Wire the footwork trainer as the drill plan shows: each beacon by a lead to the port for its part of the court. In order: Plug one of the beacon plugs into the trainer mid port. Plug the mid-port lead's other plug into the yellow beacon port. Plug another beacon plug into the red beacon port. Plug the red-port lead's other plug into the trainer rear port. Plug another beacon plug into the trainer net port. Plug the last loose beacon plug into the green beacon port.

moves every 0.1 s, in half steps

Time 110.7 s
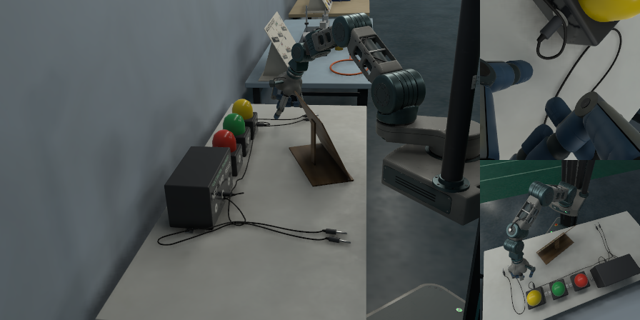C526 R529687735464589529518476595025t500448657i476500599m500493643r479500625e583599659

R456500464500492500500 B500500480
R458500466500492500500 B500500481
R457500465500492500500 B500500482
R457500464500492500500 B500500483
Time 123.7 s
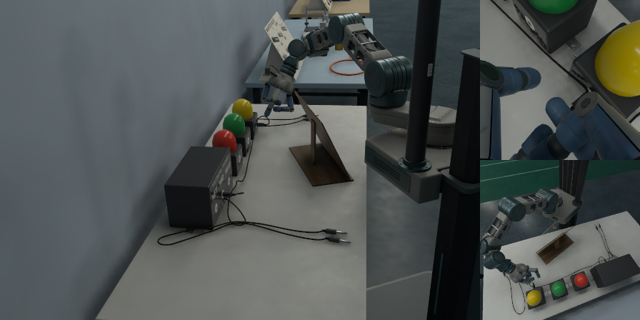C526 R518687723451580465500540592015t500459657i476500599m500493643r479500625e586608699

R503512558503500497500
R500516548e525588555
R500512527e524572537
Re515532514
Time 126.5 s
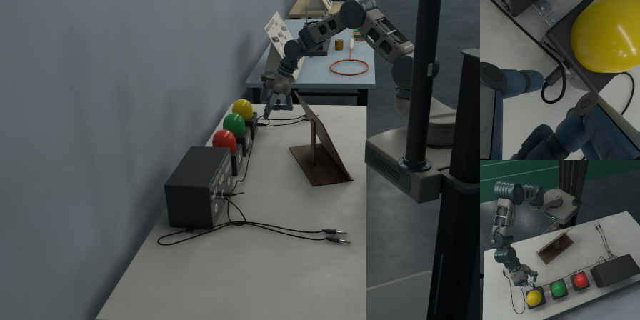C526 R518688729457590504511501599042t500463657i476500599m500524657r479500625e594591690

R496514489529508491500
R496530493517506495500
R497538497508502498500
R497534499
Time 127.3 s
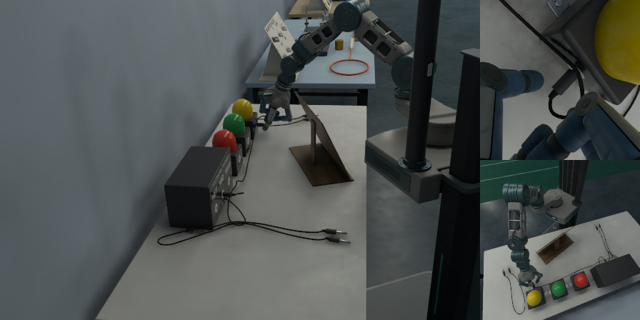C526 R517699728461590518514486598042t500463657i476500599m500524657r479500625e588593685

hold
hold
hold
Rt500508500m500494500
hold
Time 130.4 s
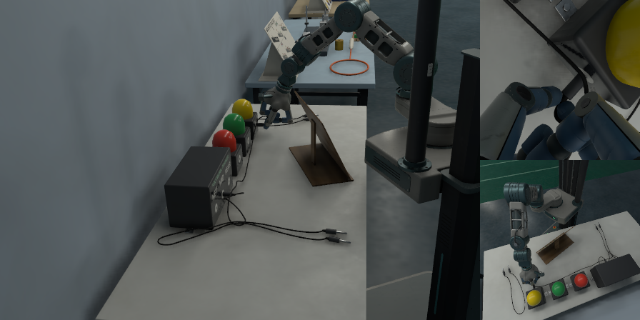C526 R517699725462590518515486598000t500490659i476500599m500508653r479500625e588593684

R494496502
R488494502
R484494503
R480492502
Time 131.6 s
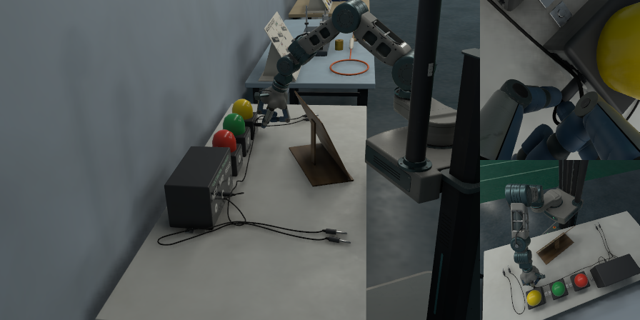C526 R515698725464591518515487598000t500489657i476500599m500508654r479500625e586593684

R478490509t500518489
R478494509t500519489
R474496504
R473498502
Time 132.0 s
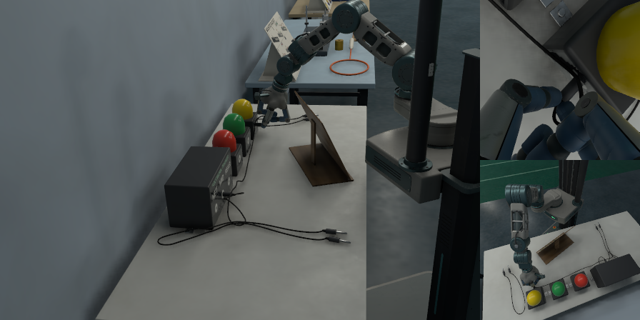C526 R515699725464591518515487598000t500489656i476500599m500508654r479500625e586594684

R471494501t500506499
Rt500510498
R482496502t500512497
R492500502t500514495
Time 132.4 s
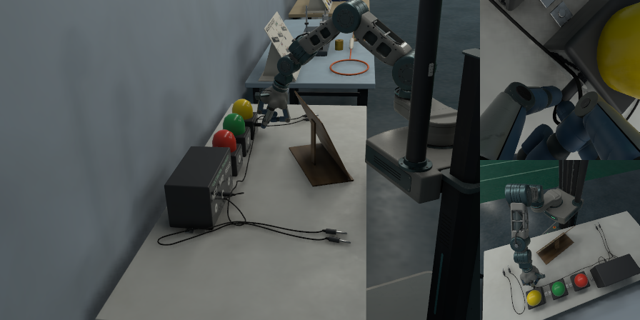C526 R515698725463591518515486598000t500490659i476500599m500508654r479500625e586594684

R502504506t500518491
R508508506t500520487
hold
R506506506
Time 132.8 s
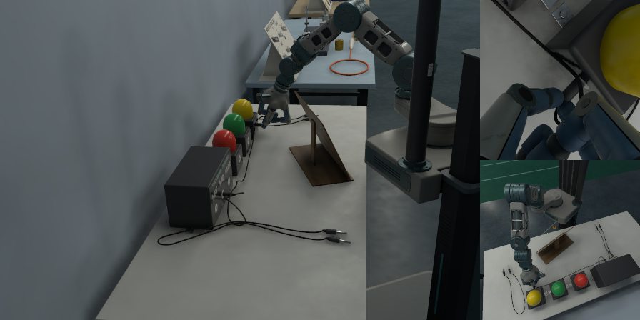C526 R515699725461590518514486598000t500492658i476500599m500509654r479500625e587593684

Rt500502497
R507506508t500503495
Rt500491499m500503500
Rt500491499m500507501
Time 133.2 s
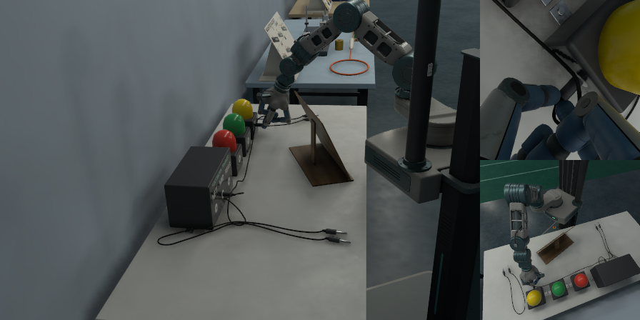C526 R516699726461590519515486598003t500486657i476500599m500507653r479500625e587593684

Rt500491498m500507501
R502500499t500491498m500507502
Rt500488500m500501502
Rt500484502m500497501
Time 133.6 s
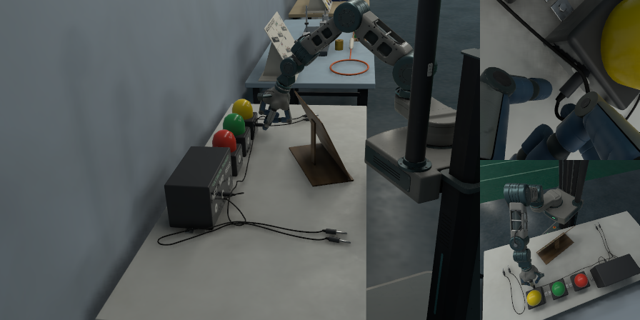C526 R516699726462590519515486598023t500473655i476500599m500514655r479500625e588593684

Rt500484502m500495500
Rm500497501
Rt500495501m500500502
hold
hold
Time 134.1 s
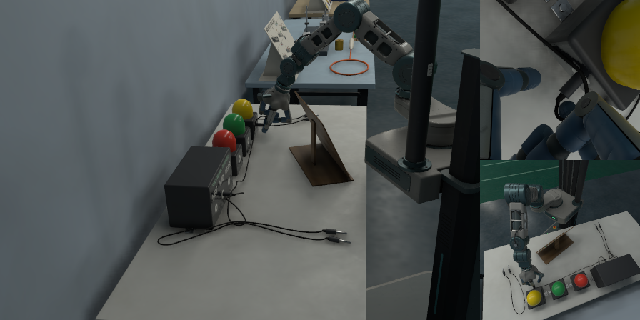C526 R516699726462590519515486598033t500459658i476500599m500512657r479500625e588593684

R504486513505490496500
R508474527510480493500
R513468534517468486500
R513474529521458481500
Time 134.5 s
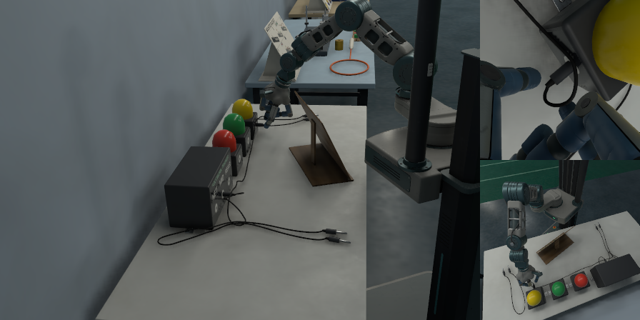C526 R518695730464591520501479598034t500459658i476500599m500512657r479500625e589592685

R512478524523452480500
R512482519523450478500
R512482517523450478500
R509484516522450476500
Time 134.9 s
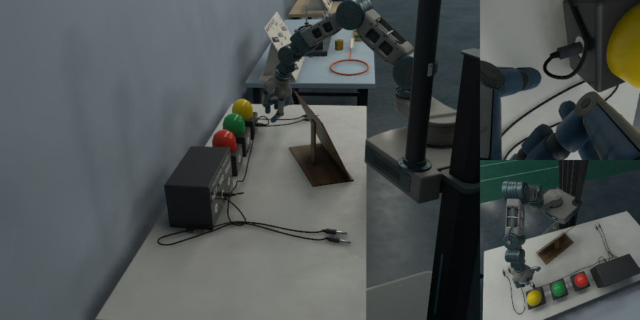C526 R521691735470592523462466586034t500459658i476500599m500512657r479500625e590591685

R510486514522450476500
R512488513520450477500
R514490512519450475500
R514494512517450474500
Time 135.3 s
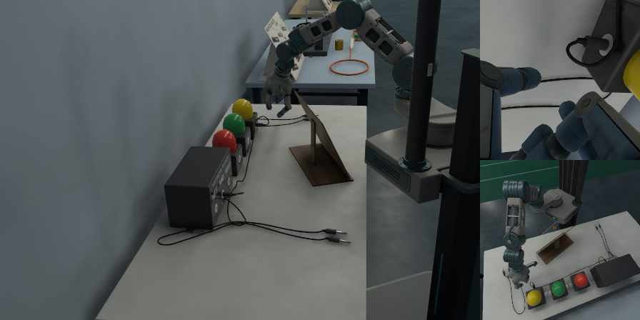C526 R524688738477593528428464560034t500459658i476500599m500512657r479500625e589591684

R514496510517450474500
R518498511517450474500
R519500509515450474500
R521504508514450472500
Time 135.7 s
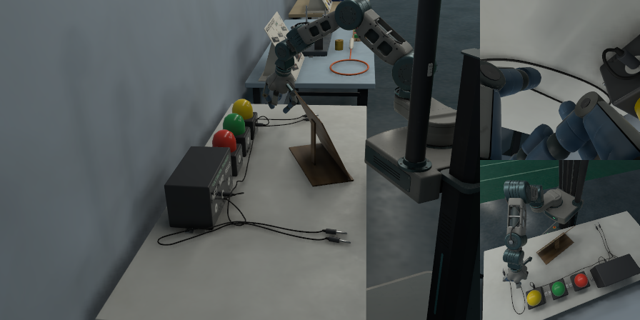C526 R527688740483594531406475525034t500459658i476500599m500512657r479500625e588591683

R521506508514450471500
R523506507512450471500
R526508509510450472500
R528510510509450470500
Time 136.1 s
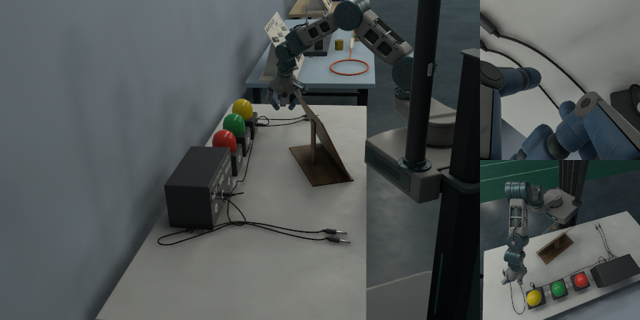C526 R532689742491593534401495487034t500459658i476500599m500512657r479500625e587591683

R528510508509450470500
R528510508509450470500
R530510509508452470500
R532512509505452469500
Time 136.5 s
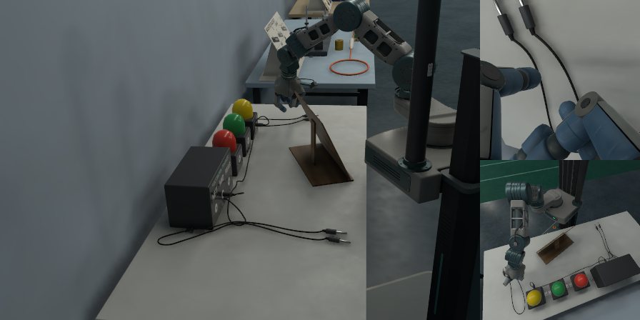C526 R539691744498592538414517453034t500459658i476500599m500512657r479500625e587592682

R532512509504450467500
R532510509504450467500
R533510511503450468500
R535510512502452466500
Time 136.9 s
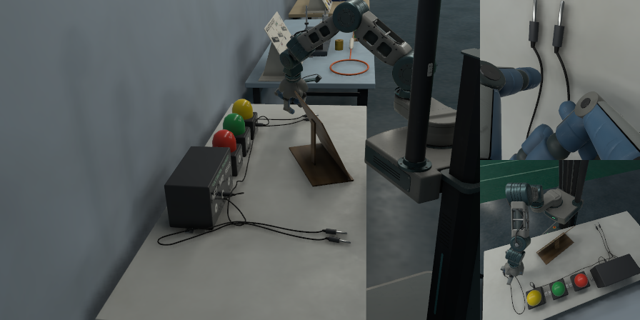C526 R546694746505591541443536426034t500459658i476500599m500512657r479500625e587593683

R535510512500452466500e503508503
R533508513500452466500e505508503
R533512513498452467500e502512506
R529520512499454469500
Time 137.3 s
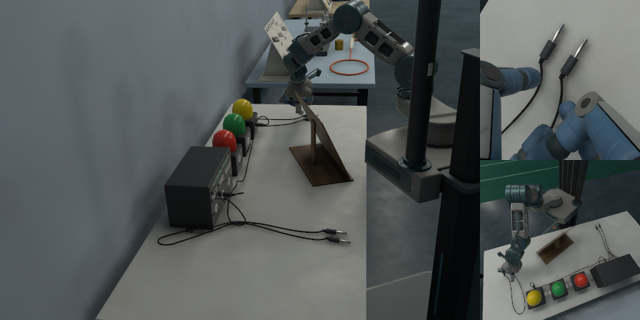C526 R553696749512589543482545412034t500459658i476500599m500512657r479500625e587595684

R521528508498464473500
R514530504498474480500
R507522502499486490500
R502508499
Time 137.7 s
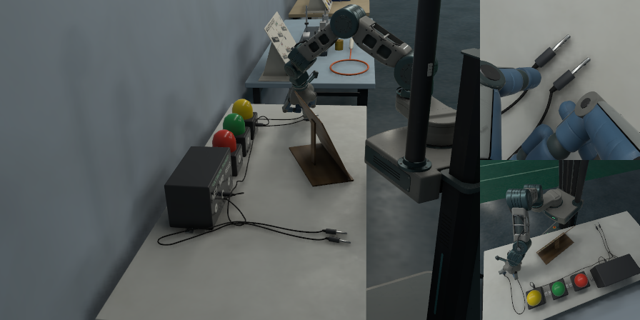C526 R557701750516588545507544411034t500459658i476500599m500512657r479500625e585598685

hold
hold
Rm500489493
Rm500486492
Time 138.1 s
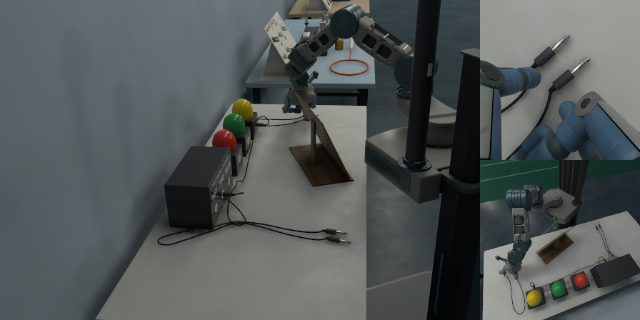C526 R557701750516588545507544411032t500459658i476500599m500510656r479500625e585598685

Rm500487492
Rm500491493
Rm500494495
Rm500496495
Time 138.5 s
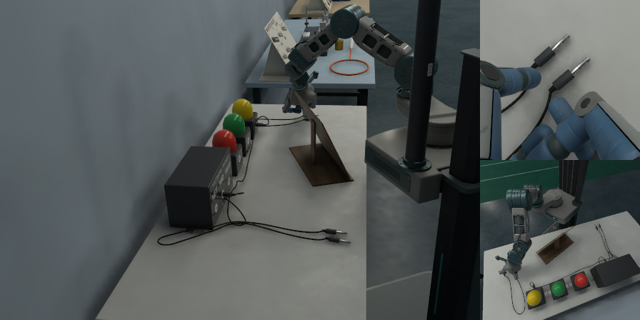C526 R557701750516588545507544411018t500459658i476500599m500496647r479500625e585598685

Rm500497496
Rm500498497
hold
hold
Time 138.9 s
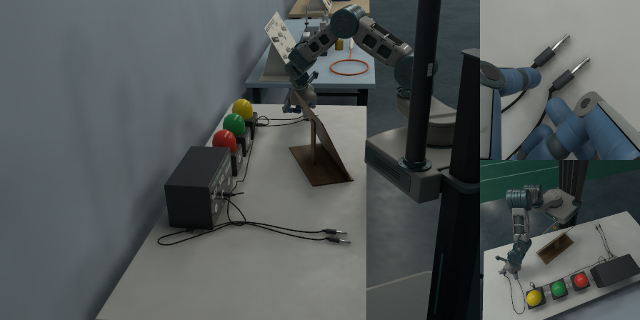C526 R557701750516588545507544411015t500459658i476500599m500493643r479500625e585598685

R508518504
R514534506500502500500
R514542506
R509538501500502500500
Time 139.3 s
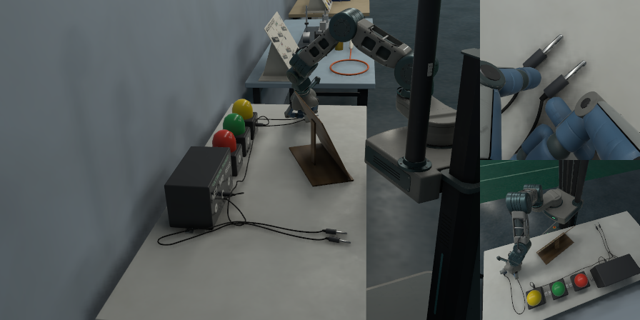C526 R559708751517588545506544411015t500459658i476500599m500493643r479500625e584601687

R504530501
R502520499
R500510500
hold
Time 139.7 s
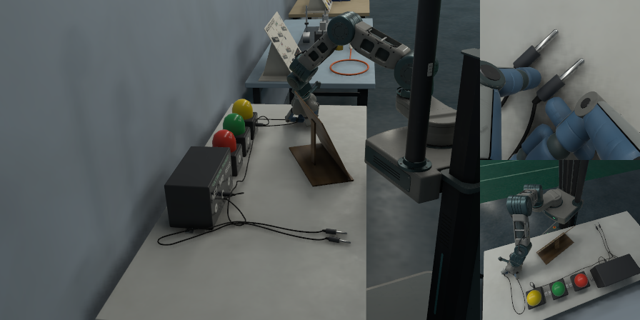C526 R559712751517588545506544411015t500459658i476500599m500493643r479500625e583604688

R500500500
hold
Rt500513500
Rt500514500
hold
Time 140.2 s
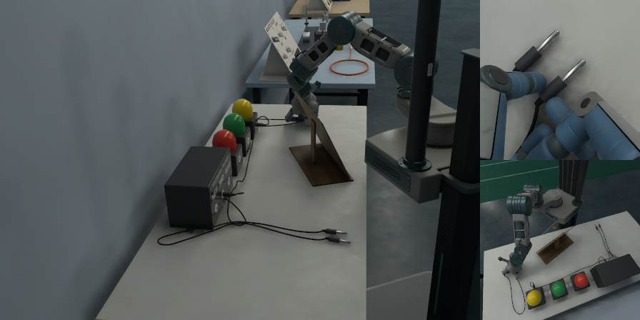C526 R559711751517588545505545411007t500468659i476500599m500493643r479500625e583604688

R501502497500500500500t500512498
Rt500516496m500499500
Rt500520494m500498499
R501506497t500521492m500496498
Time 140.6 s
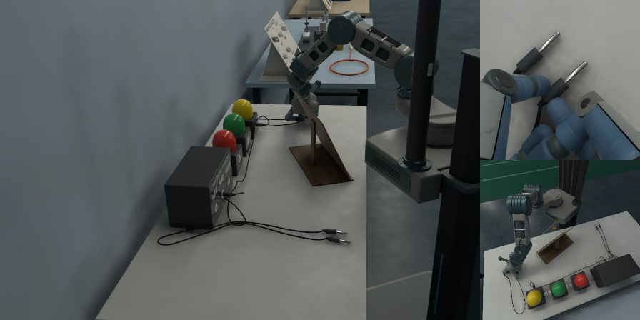C526 R559711752516587546505546411004t500472659i476500599m500496645r479500625e583604688

Rt500522490m500494496
Rt500520490m500491494
Rt500518490m500490492
Rt500517491m500489491
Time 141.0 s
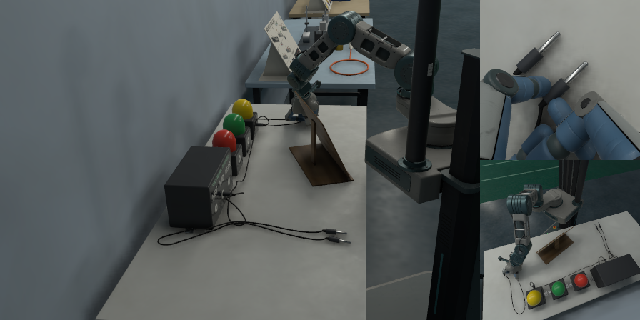C526 R559711751516587546505546411004t500473658i476500599m500496645r479500625e583604688

Rt500516491m500489490
Rt500517490
R501504497
R501486497
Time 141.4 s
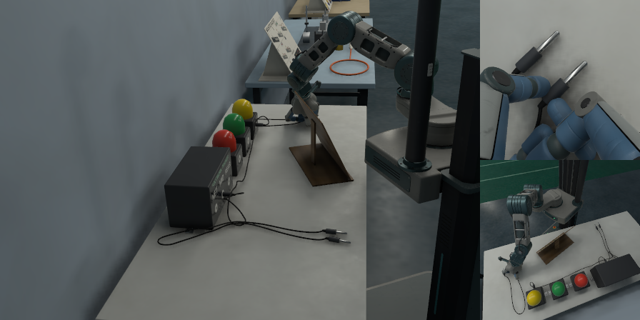C526 R559711751517587546505545411004t500473656i476500599m500496644r479500625e583604688

R499468498
R500456500
R500458500
R502474499
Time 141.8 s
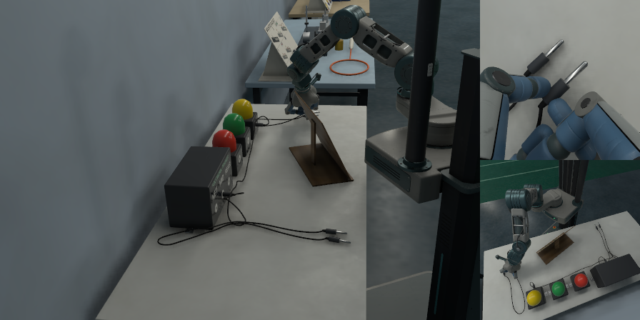C526 R559703751516588545505545411004t500473656i476500599m500496644r479500625e586599686

R500490500
hold
hold
R500496500
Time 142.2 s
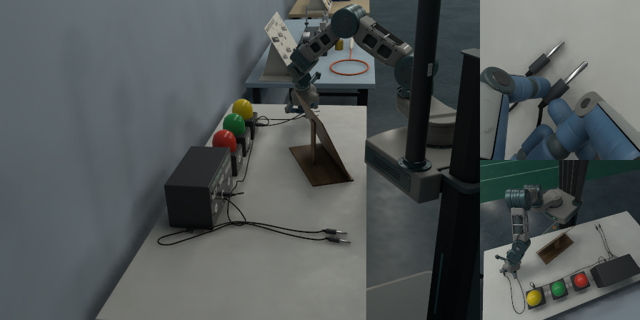C526 R559702751517588545506545411004t500473656i476500599m500496644r479500625e586598686

R495476497501506504500
R487454492501516510500
R469448476502530520500
R453454462504544528500
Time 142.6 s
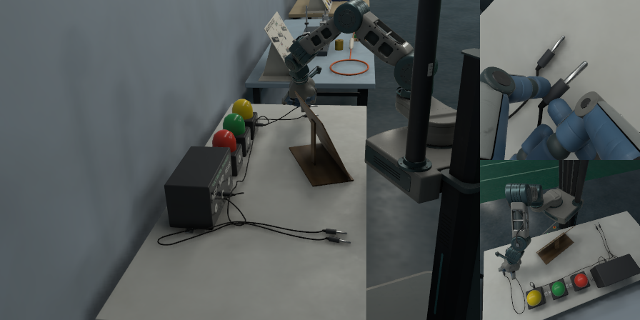C526 R555694748514589544486546412004t500473656i476500599m500496644r479500625e587593683

R442460455504550532500
R440462456504552532500
R443460459502552533500
R443460459500552534500
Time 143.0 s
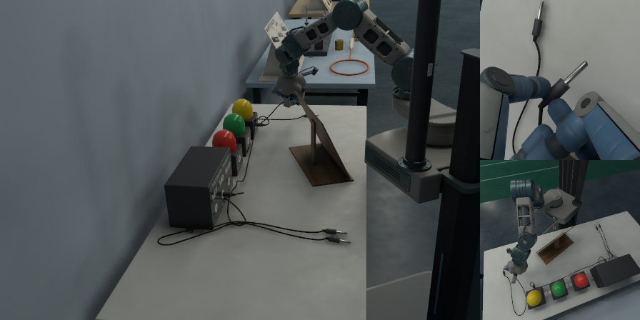C526 R542685738509590542445539427004t500473656i476500599m500496644r479500625e585590677

R443460457500552534500
R445460458499552532500
R443460459497552532500
R446460462497554530500e490498482
